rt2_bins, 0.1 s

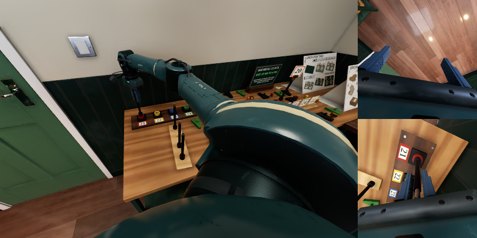R 620 -396 155, 0 1 -100, 100 -2 0, 19. L 291 439 221, 0 0 -100, -12 99 0, 110. Base. Head -53 40. Camera 81 -68 503, 46 -61 -64, -80 -60 0

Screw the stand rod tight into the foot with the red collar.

0 128 128 128 128 128 174 211 128 128 128 128 128 128 0 128 128 128 128 128
